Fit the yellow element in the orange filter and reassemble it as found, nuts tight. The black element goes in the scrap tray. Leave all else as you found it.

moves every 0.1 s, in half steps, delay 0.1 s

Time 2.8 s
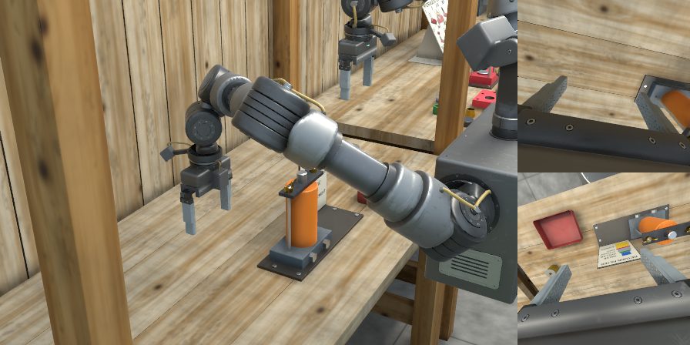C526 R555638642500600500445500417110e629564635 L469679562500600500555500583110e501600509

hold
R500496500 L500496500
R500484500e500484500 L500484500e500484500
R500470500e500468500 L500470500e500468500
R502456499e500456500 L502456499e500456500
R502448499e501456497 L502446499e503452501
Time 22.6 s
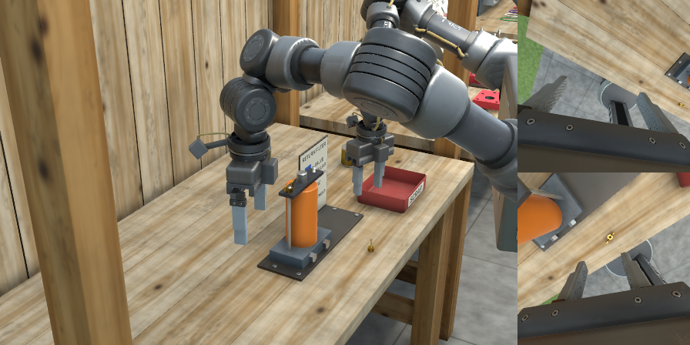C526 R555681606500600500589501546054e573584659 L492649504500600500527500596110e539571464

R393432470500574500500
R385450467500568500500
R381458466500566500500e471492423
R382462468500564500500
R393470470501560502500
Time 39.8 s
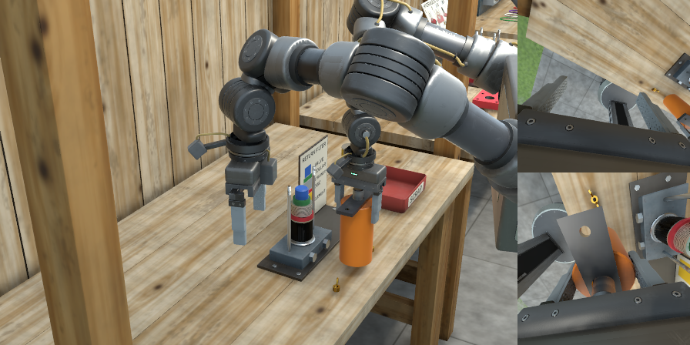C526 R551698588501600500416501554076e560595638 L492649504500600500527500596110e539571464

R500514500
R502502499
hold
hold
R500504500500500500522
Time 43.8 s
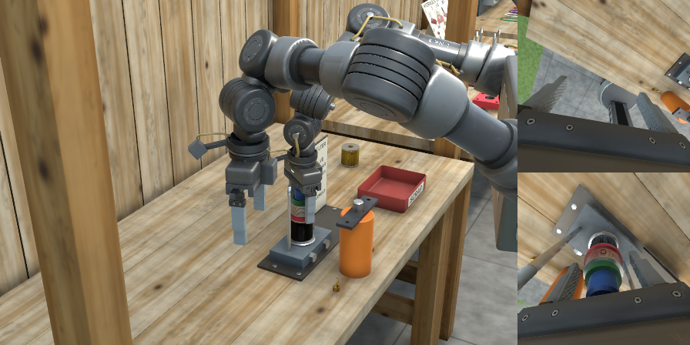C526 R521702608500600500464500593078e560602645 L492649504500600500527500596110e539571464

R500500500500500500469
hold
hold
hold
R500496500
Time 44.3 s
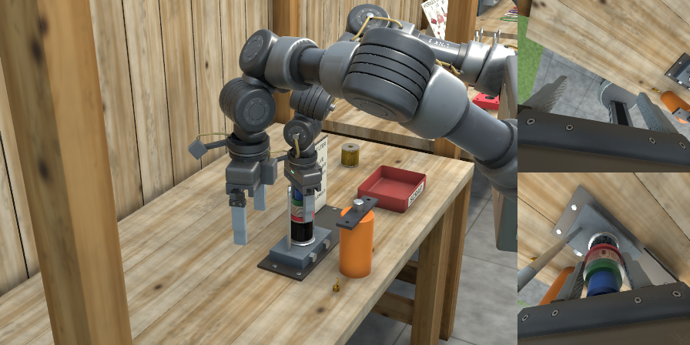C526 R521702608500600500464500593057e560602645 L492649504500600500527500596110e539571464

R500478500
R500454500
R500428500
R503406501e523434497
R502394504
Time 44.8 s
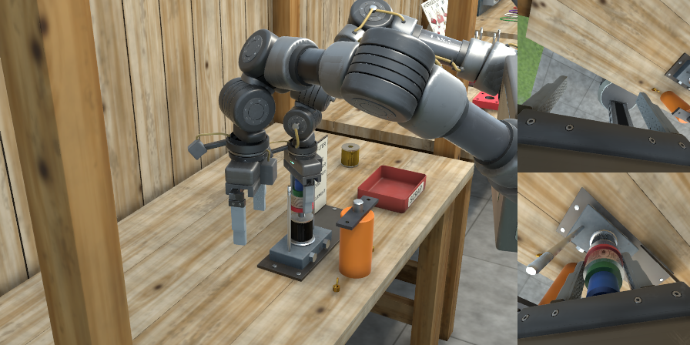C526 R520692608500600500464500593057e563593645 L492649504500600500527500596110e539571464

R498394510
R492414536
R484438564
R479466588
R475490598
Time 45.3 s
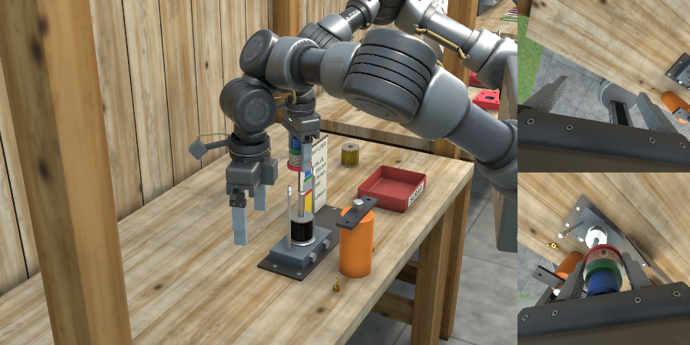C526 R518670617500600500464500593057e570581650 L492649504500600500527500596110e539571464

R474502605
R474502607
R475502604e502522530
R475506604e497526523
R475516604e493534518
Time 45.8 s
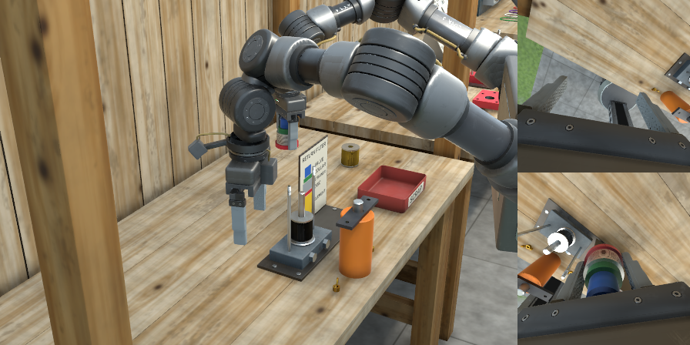C526 R512670645500600500464500593057e572585658 L492649504500600500527500596110e539571464

R477530597e487544516
R481554582e480558515
R483576566e480570515
R489594544e482576514
R494602522e484582513
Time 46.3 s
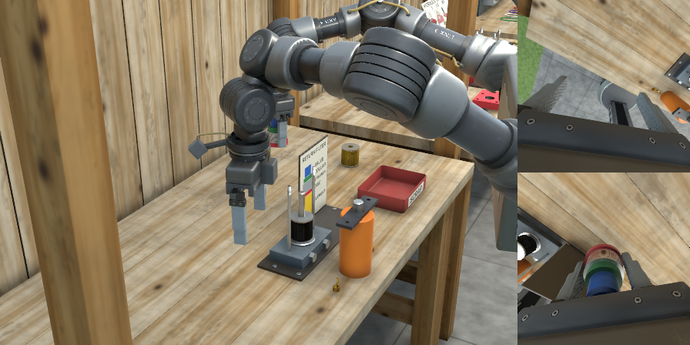C526 R507683667500600500464500593057e568601662 L492649504500600500527500596110e539571464

R499608507
R500608500
R501606497
R501604497e491582493
R501594497e489578490
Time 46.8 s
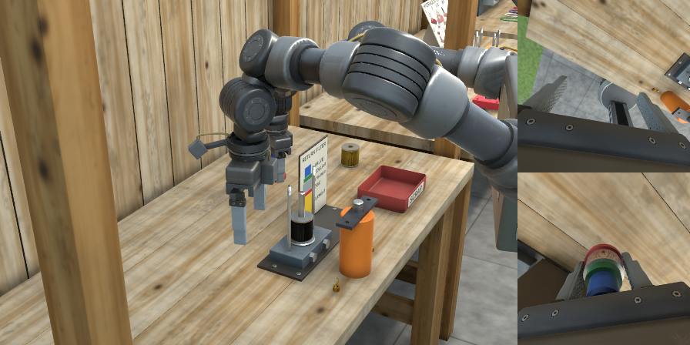C526 R506712669500600500464500593057e565622662 L492649504500600500527500596110e539570464

R500576500e492562486
R500554500e493544488
R500534500e494528492
R499514498
R501504497
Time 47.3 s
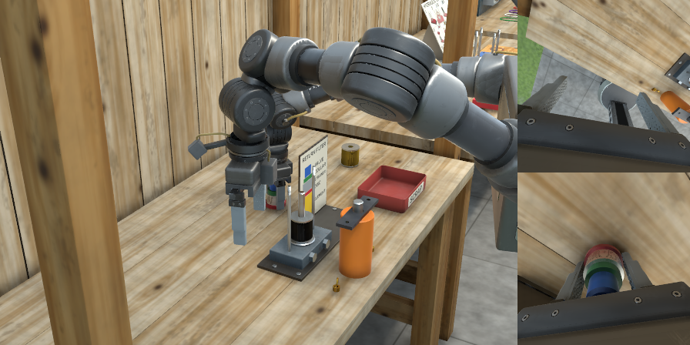C526 R506728669500600500464500593057e563633659 L492649504500600500527500596110e539571464

hold
hold
R500500500500500500521
hold
hold
hold
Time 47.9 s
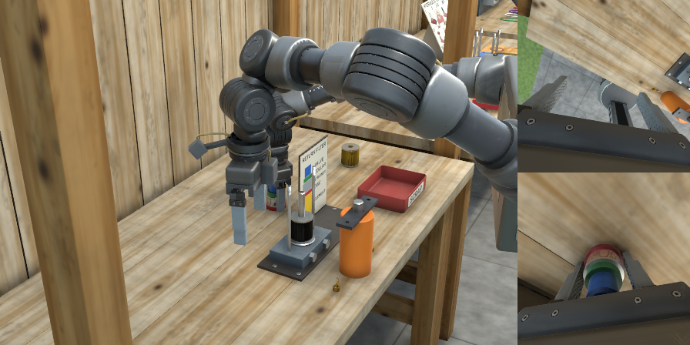C526 R506728668500600500464500593073e563633659 L492649504500600500527500596110e539571464

R500496500
R500470500
R500438500
R502410499
R502396499
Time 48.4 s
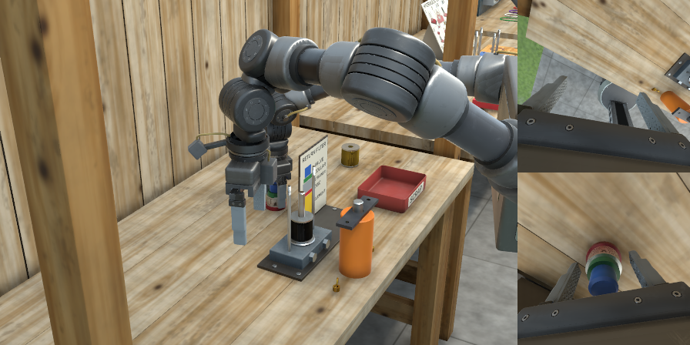C526 R506720668500600500464500593078e565625662 L492649504500600500527500596110e539571464

R500406489
R497424477
R490442456
R485448435
R485450415
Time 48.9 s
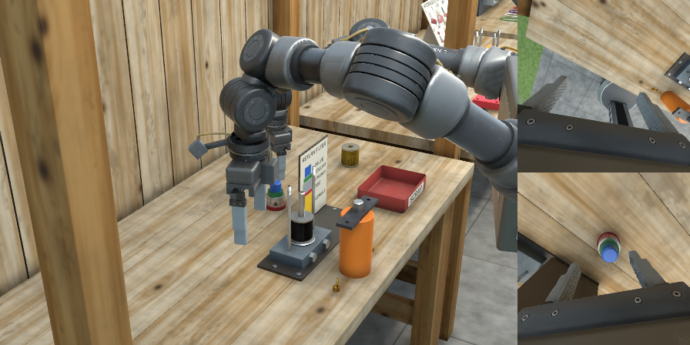C526 R505699662500600500464500593078e564612660 L492649504500600500527500596110e539571464

R492448405
R505452402e495452469
R523456401e502450480
R537460399e510446487
R549462396e510452489
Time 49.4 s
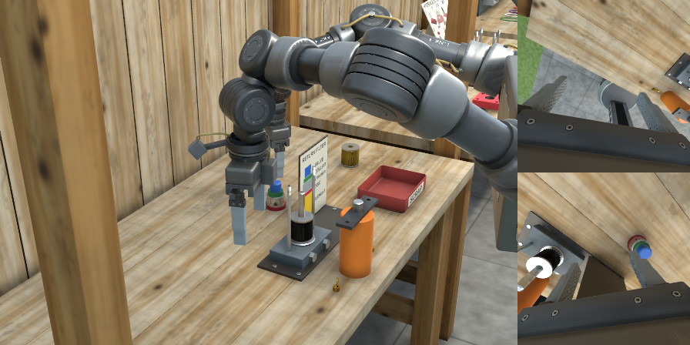C526 R506687637500600501464499593078e564600653 L492649504500600500527500596110e539571464

R554464394e508454483
R554468398e504458474
R546488410e500474474
R537516430
R521554458
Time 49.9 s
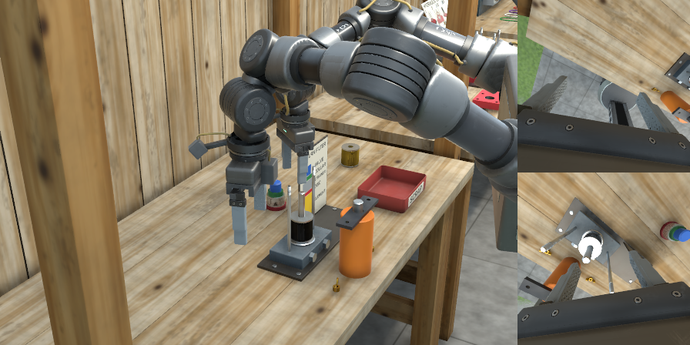C526 R518680611499600501464499593078e564592648 L492649504500600500527500596110e539571464

R507582486
R502598499
R501596502
R500574500
R500544500500500500471
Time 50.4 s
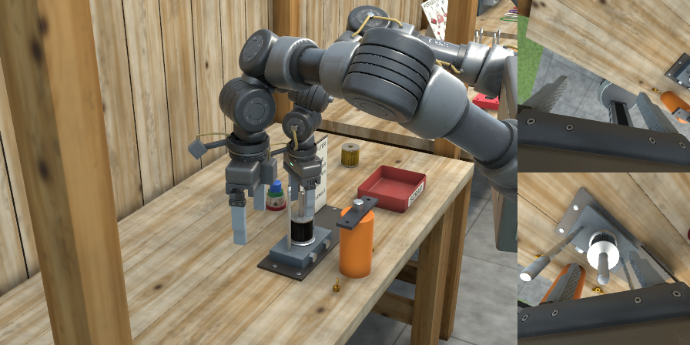C526 R520702608500600500464500593078e559607647 L492649504500600500527500596110e539571464

R500520500
R500506500
hold
hold
hold
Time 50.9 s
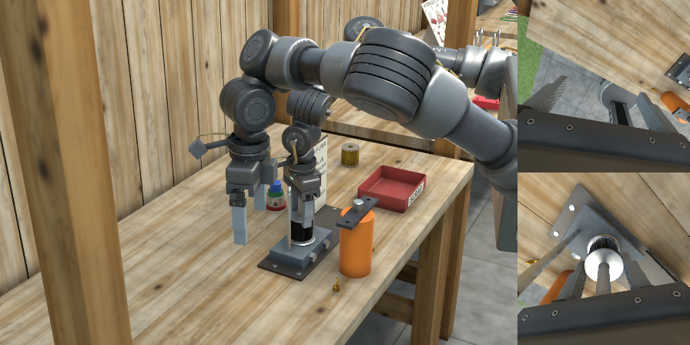C526 R520706608500600500464500593055e559609647 L492649504500600500527500596110e539571464

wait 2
R500470500
R500438500
R500404500
R502382499
R502370499e530406494
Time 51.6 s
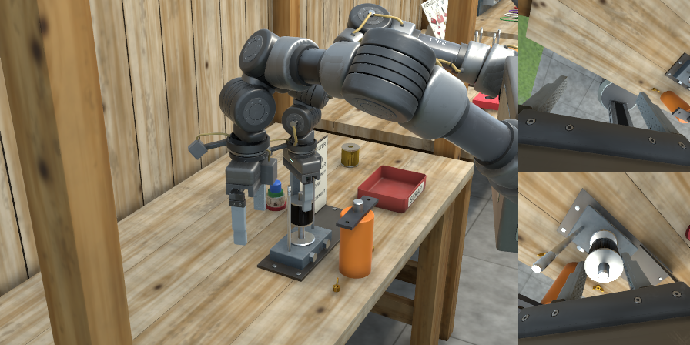C526 R520688608500600500464500593055e562597648 L492649504500600500527500596110e539571464

R503372501e534404488
R508372508e542402486
R518382516e550406496
R543416545e558430534
R568458571e563462575
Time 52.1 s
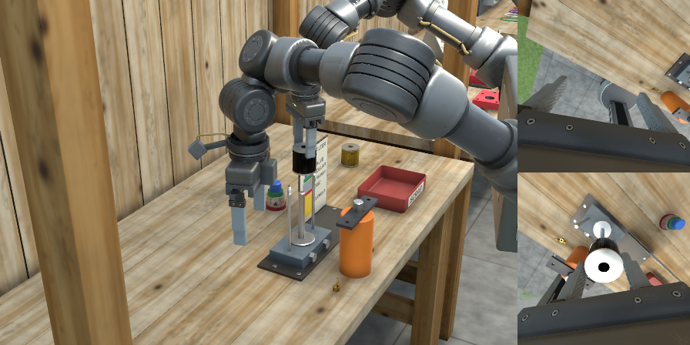C526 R524658612500600500464499593055e574574648 L492649504500600500527500596110e539571464

R580502590e561492600
R581530591e557512602
R583546591e559524601
R583546586e565526596
R583544586
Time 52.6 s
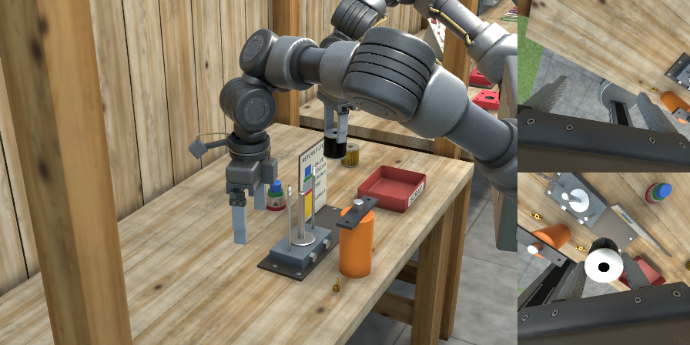C526 R546665635500600500464500593055e591576674 L492649505500600500527500596110e539571464

R583542586
R584544588
R582544589
R582544589e591544570
R581544587e595548564
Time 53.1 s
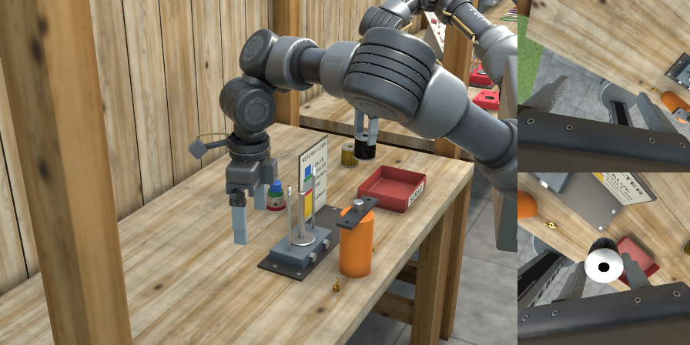C526 R568676658500600500464500593055e612587695 L492649504500600500527500596110e539571464

R577544578e591552554
R570548570
R552562556
R535576541
R518576523
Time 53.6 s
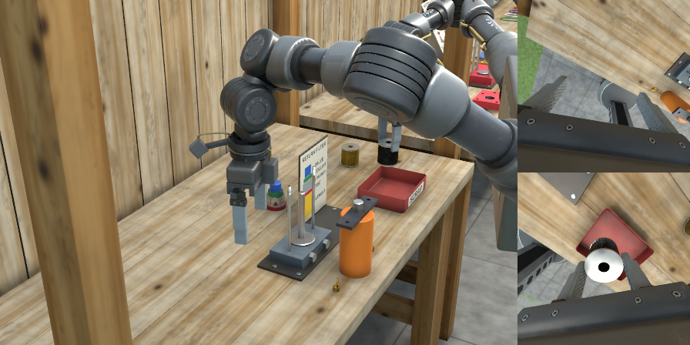C526 R584691674500600500464500593055e631603706 L492649504500600500527500596110e539571464

R508564508
R502536499
hold
hold
hold
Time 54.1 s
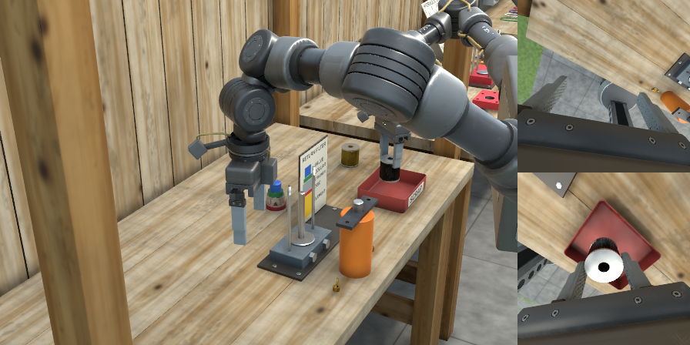C526 R585700675500600500464500593055e631607707 L492649504500600500527500596110e539571464

hold
R498522501
R500546500e491536504
R500564500e490548507
R500566500e492548506
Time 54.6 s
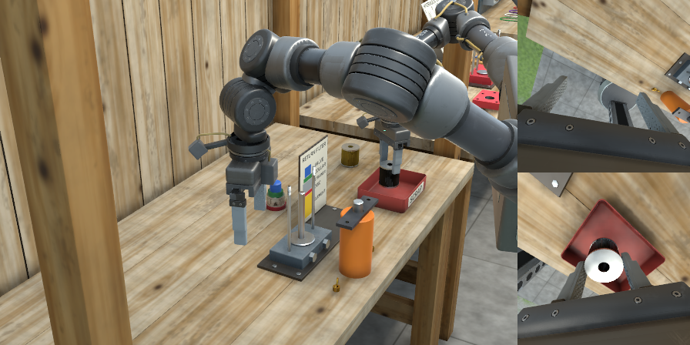C526 R585708675501600500464500593055e629613708 L492649504500600500527500596110e539571464

R500552500e495538504
R502534499e496522502
R500514500
hold
hold
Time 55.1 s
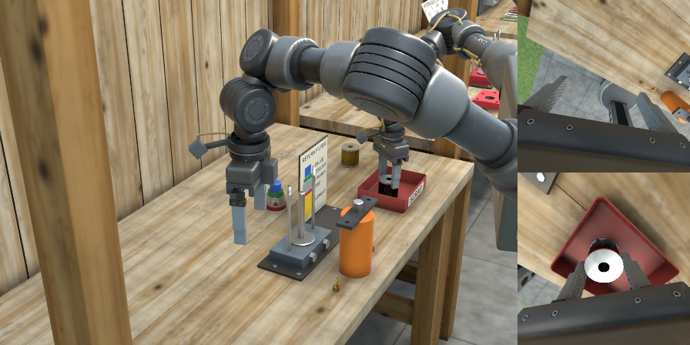C526 R585716675500600500464500593055e627618708 L492649504500600500527500596110e539570464

hold
R502504499500500500521
hold
hold
hold
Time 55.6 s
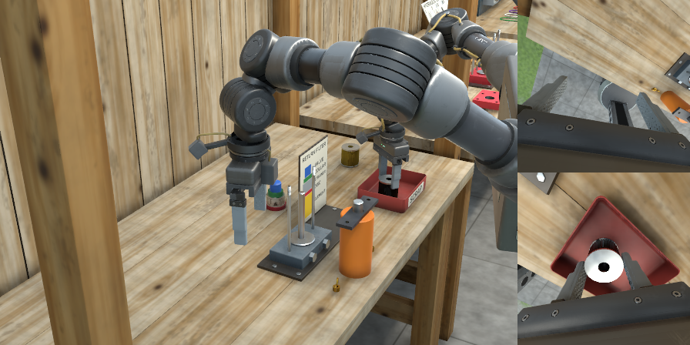C526 R585717675500600500464500593070e627619708 L492649504500600500527500596110e539571464

hold
hold
R500494500
R500474500
R499452503
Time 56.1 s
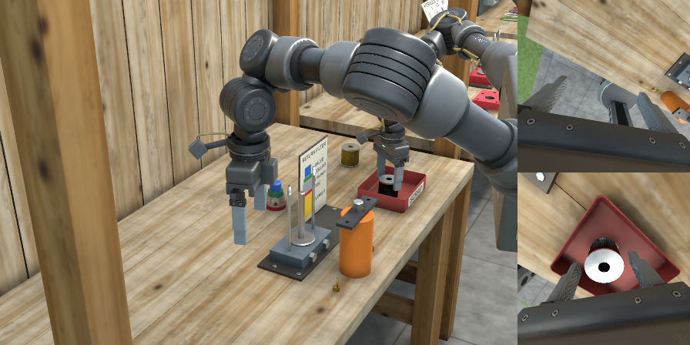C526 R585715675500600500464500593076e628618708 L492649504500600500527500596110e539571464

R495446518
R488454538
R478470564
R471486589
R464492607
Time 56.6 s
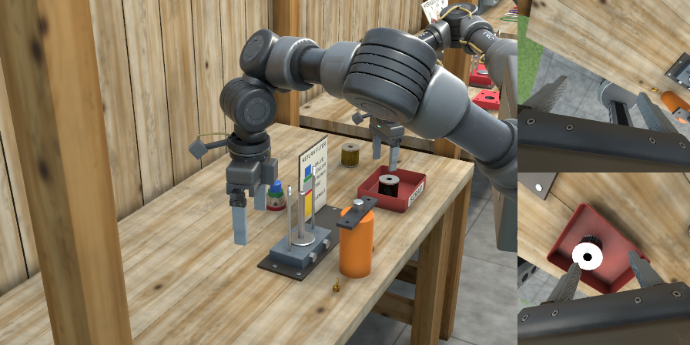C526 R581704688500600500464500593076e633615709 L492649504500600500527500596110e539571464

R461494617
R460492620e481488495
R460492620
R459490618
R463494610
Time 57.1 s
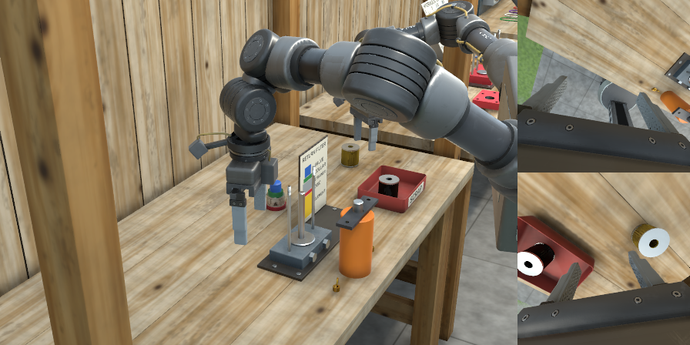C526 R571702719500600499464501593076e627613707 L492649504500600500527500596110e539571464

R469506590
R478520566503500501500
R487536536
R496544515
R499532503
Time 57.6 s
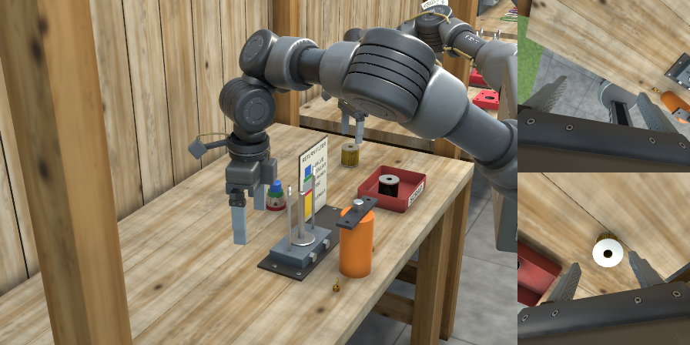C526 R566709733500600500464500593076e616617704 L492649504500600500527500596110e539571464

R500514500
hold
hold
hold
R500514504
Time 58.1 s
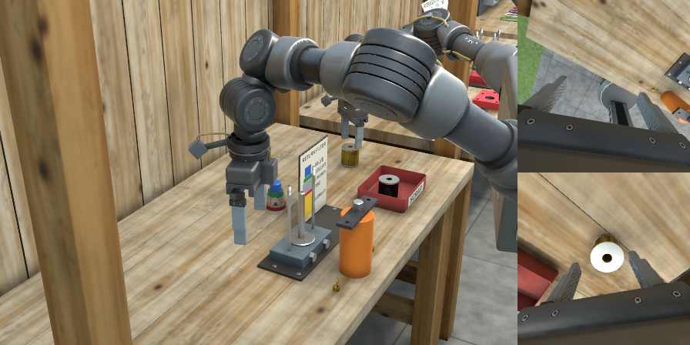C526 R566710733500600500464500593076e616618705 L492649504500600500527500596110e539571464

R498528510
R500530509
R500524504
R500512500
hold
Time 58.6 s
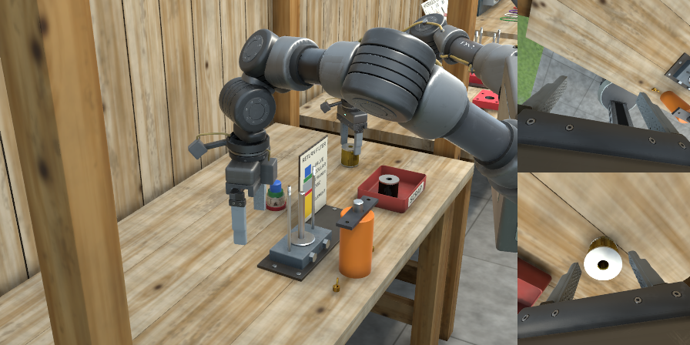C526 R566717735500600500464500593076e614622704 L492649504500600500527500596110e539571464

hold
R500500500500500500473
hold
hold
hold
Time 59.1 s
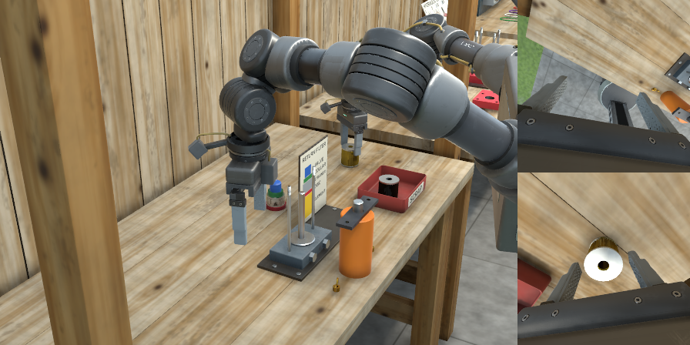C526 R566717735500600500464500593061e614622704 L492649504500600500527500596110e539571464

hold
hold
R499498498
R500490500
R500482500
R502484499
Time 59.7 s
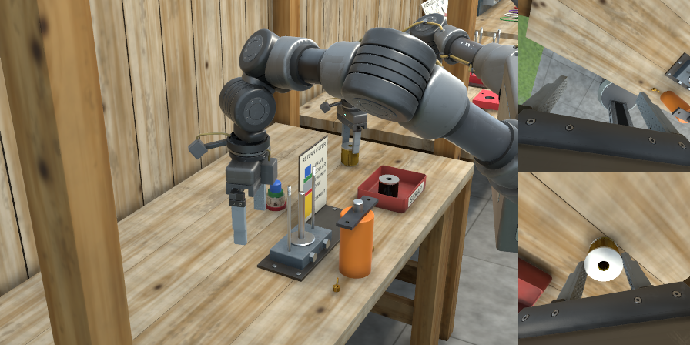C526 R566715735500600500464500593055e614621704 L492649504500600500527500596110e539571464

hold
hold
hold
B503500496
B512500486
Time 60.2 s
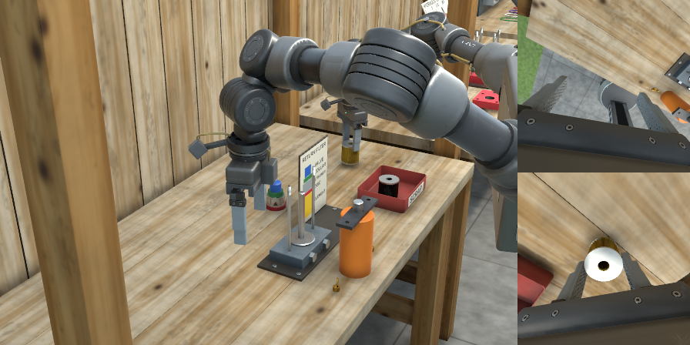C526 R566714735500600500464500593055e614620704 L492649505500600500527500596110e539571464

B519500477
B516500477
hold
hold
hold
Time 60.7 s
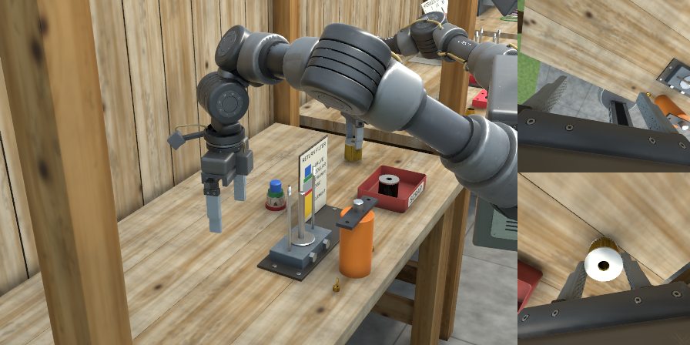C526 R570715742500600499470501595055e617620707 L483649516500600499532500595110e528571472

hold
hold
hold
hold
hold
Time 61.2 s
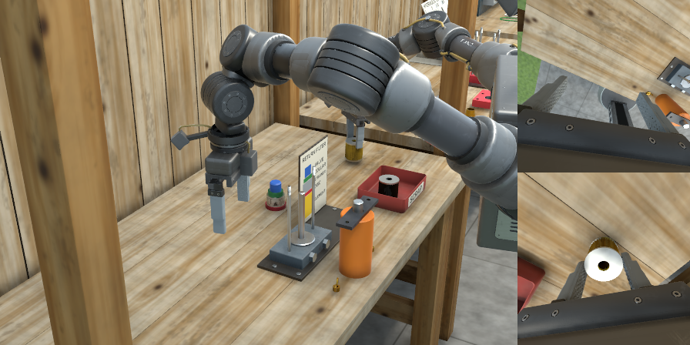C526 R569714741500600500469500595055e616620707 L484649514500600500532500595110e529571471

hold
hold
R499470498
R498438494
R495410474
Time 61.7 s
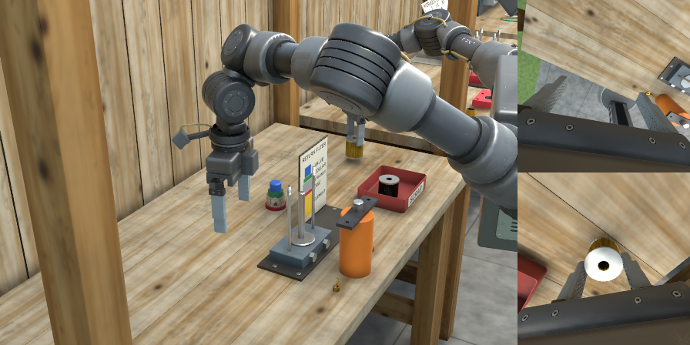C526 R570708740500600500469500595055e618617708 L484649514500600500532500595110e529571471

R493396449
R487406419
R480430398
R476452384e503458492
R475464378e491458489
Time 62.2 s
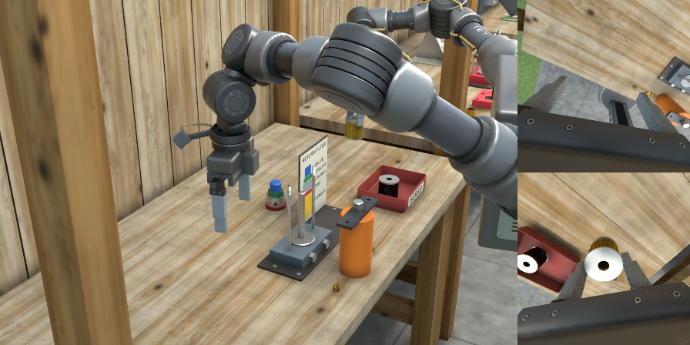C526 R565687719499600501469499595055e624605707 L484649514500600500532500595110e529571471

R478468374e479454483
R477468371e469456479
R478468372
R475468371e452460470
R473470372e444452461
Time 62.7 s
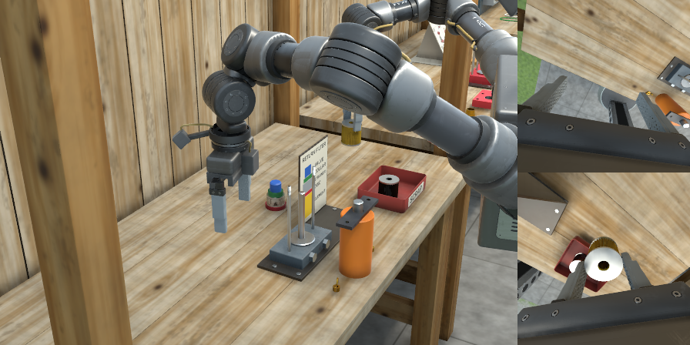C526 R559678686500600501469499595055e616594702 L484649514500600500532500595110e529571471

R469468374e439452454
R463466374e432458449
R458464377e424462441
R450464380e421464434
R446464386e424466426
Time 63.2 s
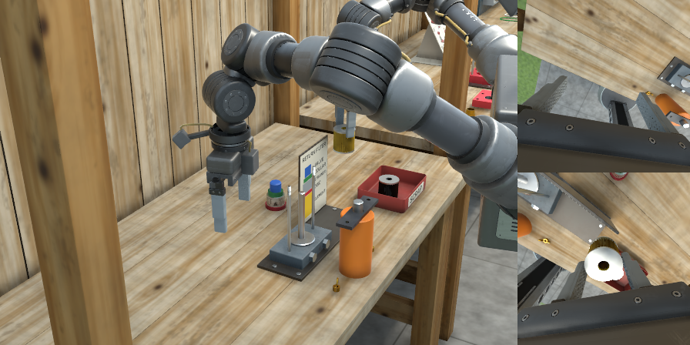C526 R549669655500600501469499595055e598583688 L484649514500600500532500595110e529571471

R441462388
R437460390
R436462393e439458400
R437464394e447458392
R437466394e450472393
